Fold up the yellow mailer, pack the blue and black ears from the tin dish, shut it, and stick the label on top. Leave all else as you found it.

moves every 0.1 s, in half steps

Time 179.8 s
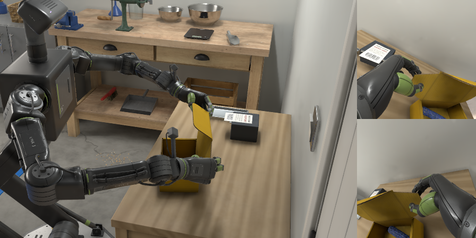C528 R529674519521542588597500476025t515527624i524566625m506566625r490540566l478539560e421656461 L529675596522543412403500475021t515471625i524436626m507434625r490460566l479461560e447662692

Rt500503500i500495500m500495500 Lt500495500i500507500m500505500
Rt500504500i500495500m500495500 Lt500495500i500507500m500505500
Rt500504500i500495500m500495500 Lt500495499i500507499m500505500
Rt500504500i500495500m500495500 Lt500494500i499507499m500505500
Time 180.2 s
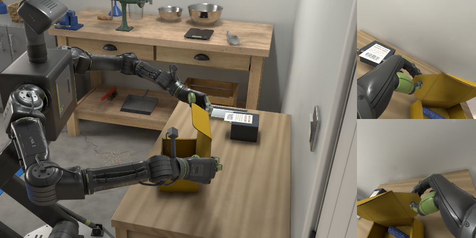C528 R529674519521542588597500476014t515531624i524560625m506559625r490540566l478539560e421656461 L529675596522543412403500475007t515464625i524445626m507441625r490460566l479461560e447662692

Rt500504500i500495500m500495500 Lt500495500m500505500
Rt500504500i500495500m500495500 Lt500501500i499501500m500505500
Rt500504500i500494500m500495500 Lm500505500
Rt500504500i500495500m500496500 Lt500493498i499504498m500501499
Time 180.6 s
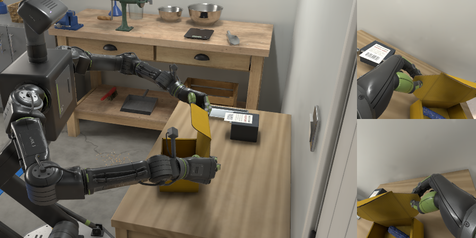C528 R529674519521542588597500476003t515536624i524554626m506553626r490540566l478539560e421656461 L529675596522543412403500475003t515464625i524446626m507447625r490460566l479461560e447662692

Rt500504500i500498500 Lt501487497i499506498m499502498r500500498l500500498
Rt500505498i499496498m500498498r500500499 Lt501482494i499508497m499503497r500500497l501500497
Rt501510496i498494497m500496497r500500497l501501498 Lt502483494i498509497m499505497
Rt501514494i498492496m500495496 Li498510496r500500497l501499497
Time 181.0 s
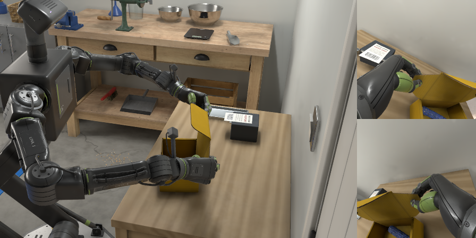C528 R529674519521542588597500477000t515537624i524552626m506551625r490540565l479539559e421656461 L528675596522543412403500475000t515460624i524446626m506447624r490460563l479461557e447662692

Ri498493497r500500497l501501497 Lt501486495r500500497
R498496500498506500500t501513496m500495498r500500497 L494498501500494500500l500500498
R492496499498518500500r500500497l500500498 L490496501500484500500t501485495r500500497l500500498
R488496500498526500500r500500497l500500498 L486496500500476500500
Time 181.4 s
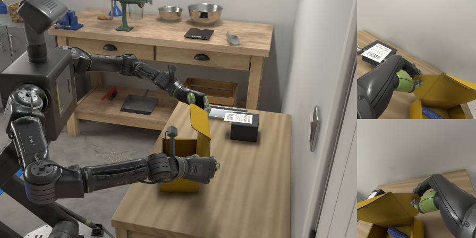C528 R529674519526543587596500471000t516538624i524552625m507551625r490540561l479540556e420654460 L528675596526543414404499470000t515461624i525446626m506447624r490460560l479460555e447664691

R482496501500524500500 L484494500500474498500r500499497l500499498e500524488
R482494503502518498500m499494497r500500497l500501498 L482494499500478498500
R481496507502516500500 L484494498500482498500r500499498l500499498
R481494507500516500500r500501498l500501498 L483494496498484498500
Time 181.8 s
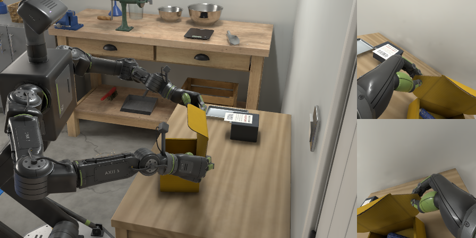C528 R526674520538542582591500458000t515538624i524552625m507552625r490540558l479541554e416650457 L525674596541543419411500455000t515460625i525447626m506446625r490459557l478459552e447668689

R483494507500516500500 L481492497498484498500
R481494511500518498500m499493496r499501499l500501498 L477492493500482498500m500507497r499499499l500499499
R468494519500530498500 L467492485500470498500
R453494527500542498500 L454492474500460498500
